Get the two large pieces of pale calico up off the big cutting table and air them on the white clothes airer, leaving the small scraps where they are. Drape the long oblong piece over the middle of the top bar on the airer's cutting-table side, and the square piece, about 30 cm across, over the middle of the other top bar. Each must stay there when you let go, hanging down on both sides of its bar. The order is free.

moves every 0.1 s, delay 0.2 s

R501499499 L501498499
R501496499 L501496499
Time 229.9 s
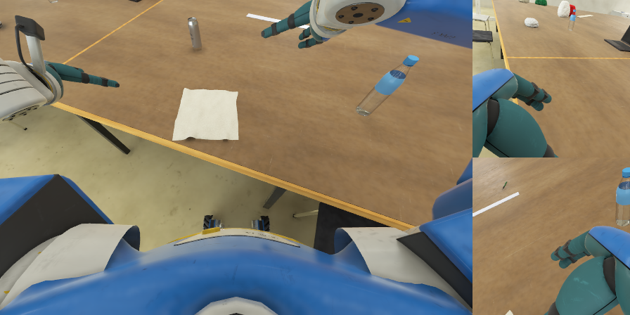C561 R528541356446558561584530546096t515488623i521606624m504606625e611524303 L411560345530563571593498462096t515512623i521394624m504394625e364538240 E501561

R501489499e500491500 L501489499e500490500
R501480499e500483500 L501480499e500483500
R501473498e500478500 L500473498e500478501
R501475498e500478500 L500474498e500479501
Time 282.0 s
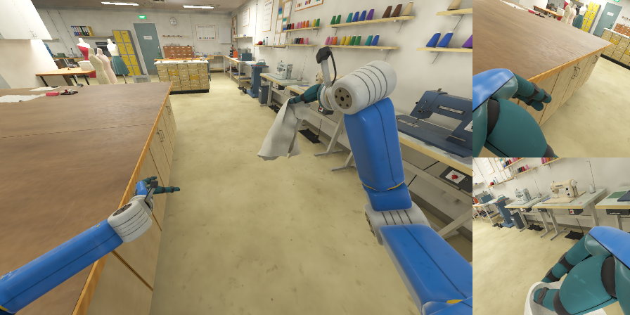C536 R546533380441548565574500567000t517541624i517555625m506545563e592580304 L432604358537550578590500457096t515512623i521394624m504394625e377592253 E500536

B512500500
B516501501
B520501501
B524501501
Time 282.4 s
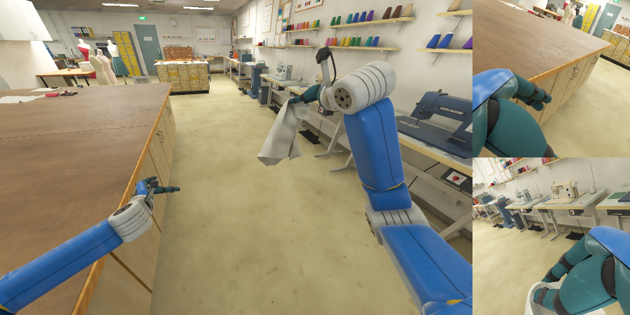C536 R546533380441548565574500567000t517541624i517555625m506545563e592580304 L432604358537550578590500457096t515512623i521394624m504394625e377592253 E500536

B528501501
B531501502
B534501502
B538501502
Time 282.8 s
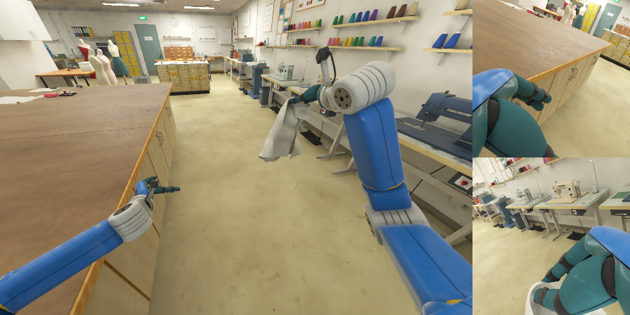C536 R546533380441548565574500567000t517541624i517555625m506545563e592580303 L432604358537550578590500457096t515512623i521394624m504394625e377592252 E500536

B542501502
B545501502
B548502502
B551502502
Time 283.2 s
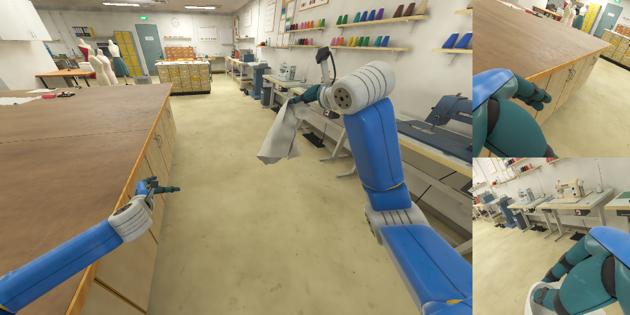C536 R546533380441548565574500567000t517541624i517555625m506545563e592580303 L432604358537550578590500457096t515512623i521394624m504394625e377592252 E500536

B553502502
B557502502
B559502503
B561502503
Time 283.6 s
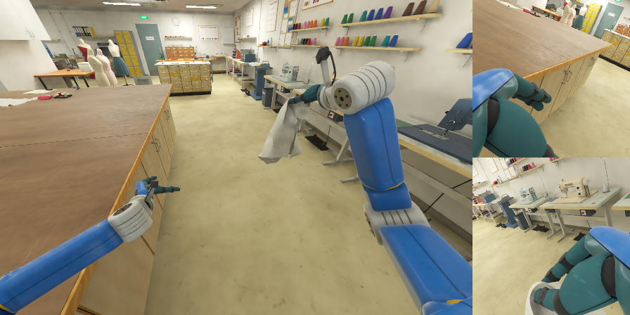C536 R546533380441548565574500567000t517541624i517555625m506545563e592580302 L432604358537550578590500457096t515512623i521394624m504394625e377592251 E500536

B564502503
B567502503
B568502503
B571502503
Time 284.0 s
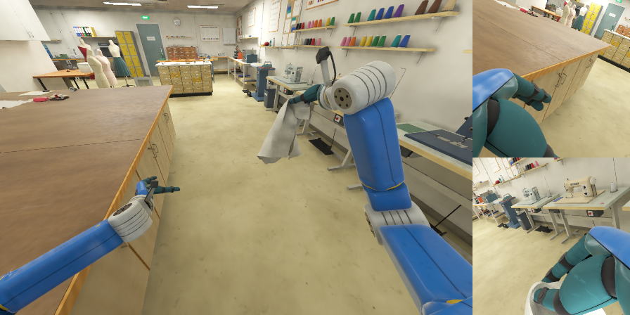C536 R546533380441548565574500567000t517541624i517555625m506545563e592580302 L432604358537550578590500457096t515512623i521394624m504394625e377592250 E500536

B572503503
B574503503
B575503504
B577502504
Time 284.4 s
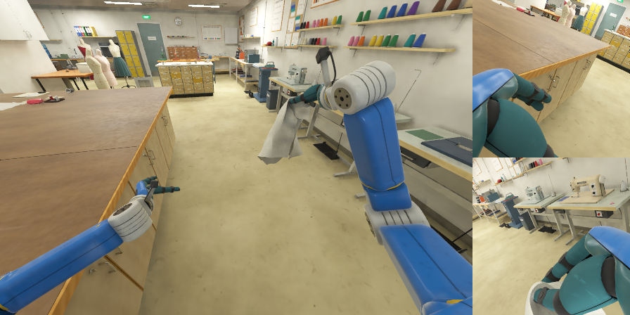C536 R546533380441548565574500567000t517541624i517555625m506545563e592580301 L432604358537550578590500457096t515512623i521394624m504394625e377592250 E500536

B577502503
B579502503
B580503504
B579503504
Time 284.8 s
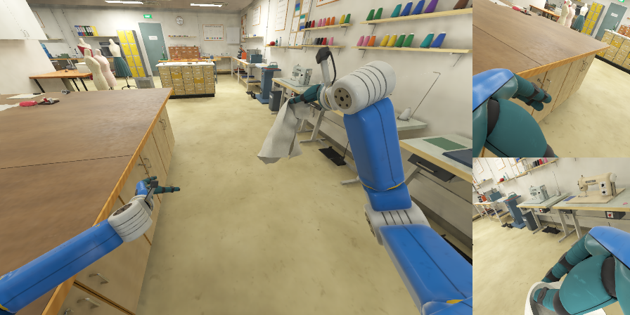C536 R546533380441548565574500567000t517541624i517555625m506545563e592580301 L432604358537550578590500457096t515512623i521394624m504394625e377592249 E500536

B581503504
B580503503
B580503503
B580503504
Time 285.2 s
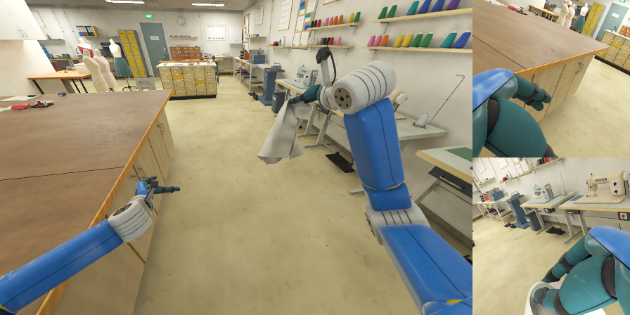C536 R546533380441548565574500567000t517541624i517555625m506545563e592580300 L432604358537550578590500457096t515512623i521394624m504394625e377592249 E500536

B579502504
B580503504
B578503503
B577503503
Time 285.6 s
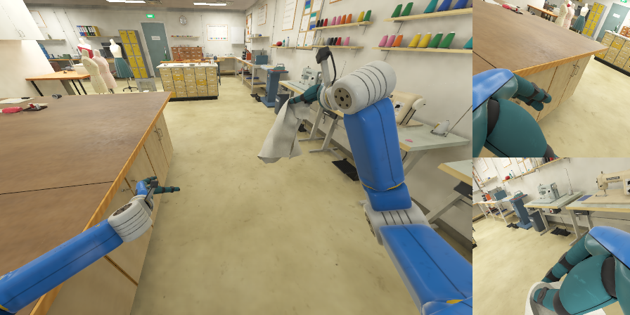C536 R546533380441548565574500567000t517541624i517555625m506545563e592580301 L432604358537550578590500457096t515512623i521394624m504394625e377592249 E500536

B577502504
B576502504
B574502503
B573503503
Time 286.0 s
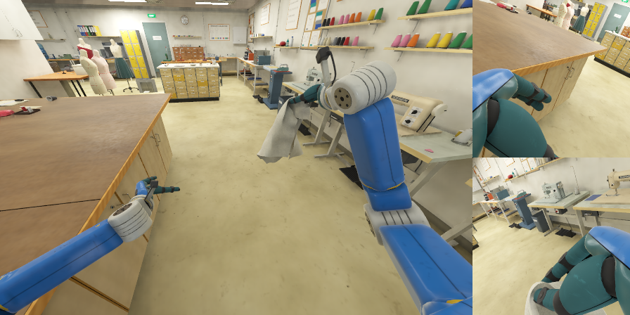C536 R546533380441548565574500567000t517541624i517555625m506545563e592580301 L432604358537550578590500457096t515512623i521394624m504394625e377592250 E500536

B571503503
B569503503
B566502503
B564502503
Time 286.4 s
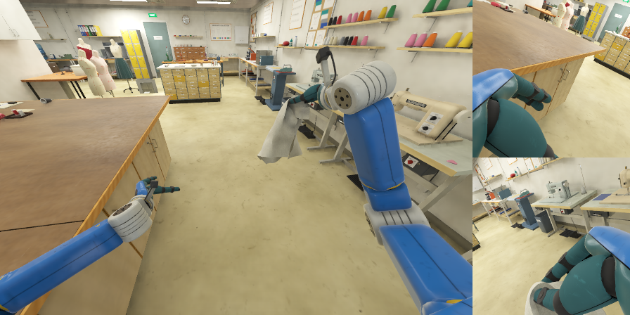C536 R546533380441548565574500567000t517541624i517555625m506545563e592580301 L432604358537550578590500457096t515512623i521394624m504394625e377592250 E500536

B563502503
B560502503
B556502503
B554502502
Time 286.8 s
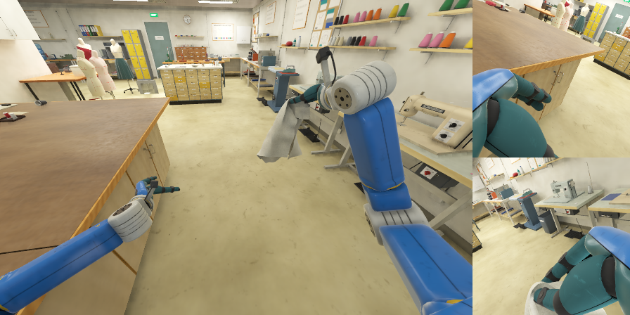C536 R546533380441548565574500567000t517541624i517555625m506545563e592580301 L432604358537550578590500457096t515512623i521394624m504394625e377592250 E500536

B551502502
B548501502
B545501502
B542501502
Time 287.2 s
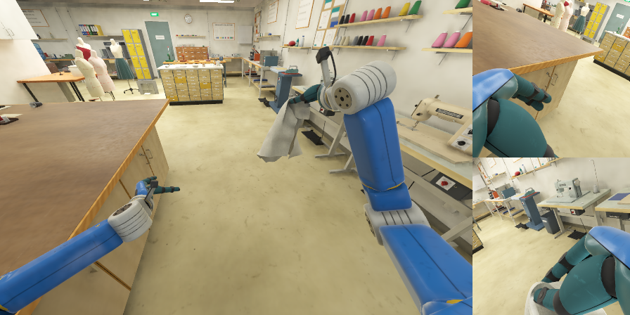C536 R546533380441548565574500567000t517541624i517555625m506545563e592580302 L432604358537550578590500457096t515512623i521394624m504394625e377592251 E500536

B538501502
B535501502
B531501501
B527501501
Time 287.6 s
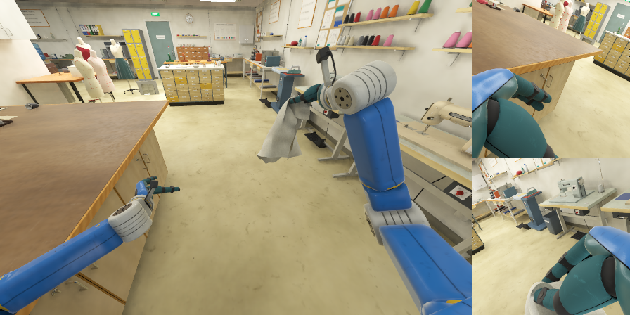C536 R546533380441548565574500567000t517541624i517555625m506545563e592580302 L432604358537550578590500457096t515512623i521394624m504394625e376592251 E500536

B524501501
B520501501
B516501501
B512500501
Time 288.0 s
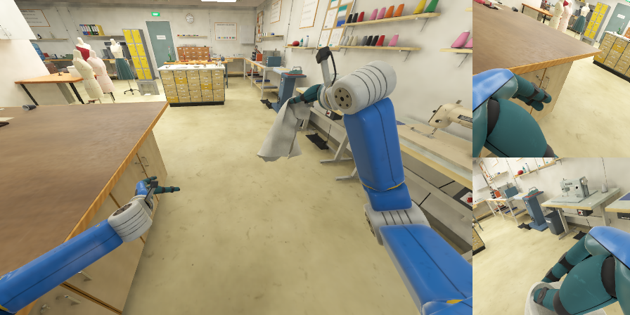C536 R546533380441548565574500567000t517541624i517555625m506545563e592580303 L432604358537550578590500457096t515512623i521394624m504394625e377592252 E500536

B509500500
hold
B502500500
B503500500
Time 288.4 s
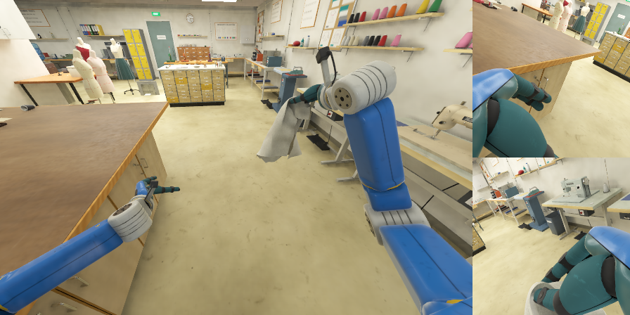C536 R546533380441548565574500567000t517541624i517555625m506545563e592580304 L432604358537550578590500457096t515512623i521394624m504394625e377592253 E500536

B507500501
B510501501
B514501501
B518501500
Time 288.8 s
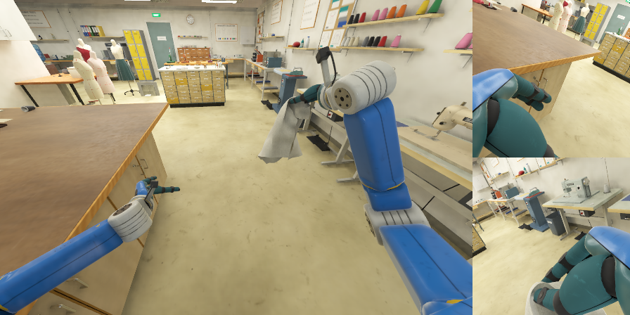C536 R546533380441548565574500567000t517541624i517555625m506545563e592580305 L432603358537550578590500457096t515512623i521394624m504394625e376592254 E500536

B522500501
B526500501
B529501501
B533501501
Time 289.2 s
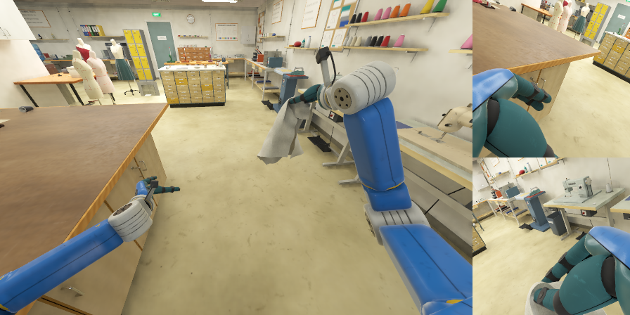C536 R546533380441548565574500567000t517541624i517555625m506545563e592580304 L432604358537550578590500457096t515512623i521394624m504394625e377592253 E500536

B536501501
B540501502
B543502502
B547502502
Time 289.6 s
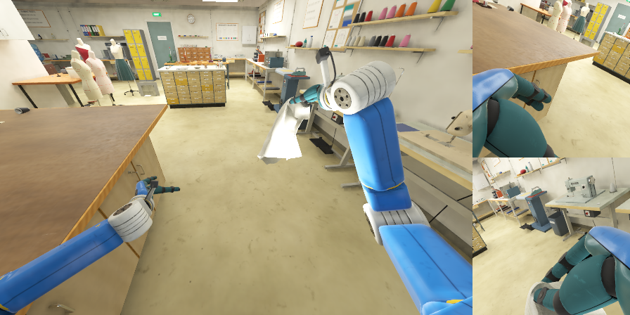C536 R546533380441548565574500567000t517541624i517555625m506545563e592580303 L432604358537550578590500457096t515512623i521394624m504394625e377592252 E500536

B550501502
B553501502
B555502502
B558502502
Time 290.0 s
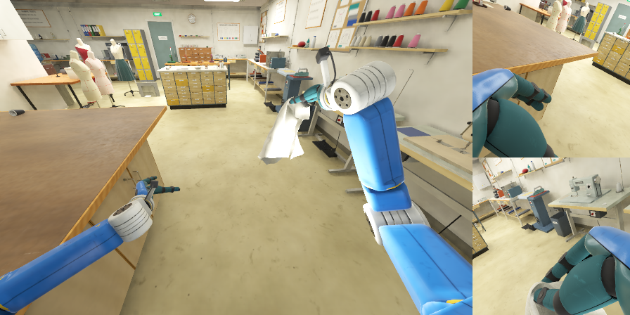C536 R546533380441548565574500567000t517541624i517555625m506545563e592580302 L432604358537550578590500457096t515512623i521394624m504394625e377592251 E500536

B560502503
B563502503
B566502503
B568502503
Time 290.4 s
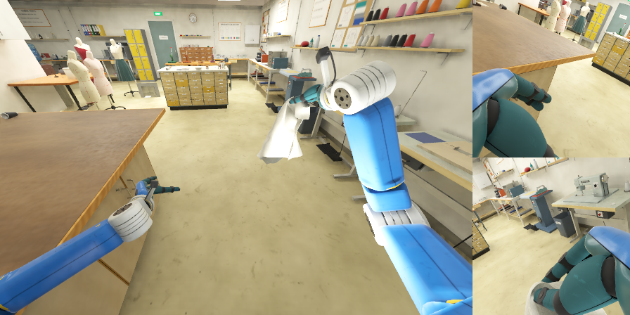C536 R546533380441548565574500567000t517541624i517555625m506545563e592580301 L432604358537550578590500457096t515512623i521394624m504394625e377592250 E500536

B569502503
B571503502
B574502503
B575502503
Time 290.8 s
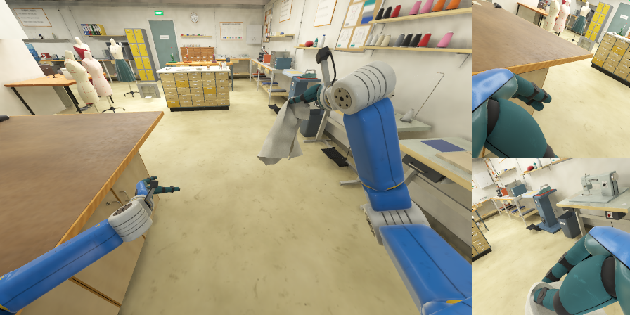C536 R546533380441548565574500567000t517541624i517555625m506545563e592580301 L432604358537550578590500457096t515512623i521394624m504394625e377592250 E500536

B576502503
B577503503
B579503503
B578503503
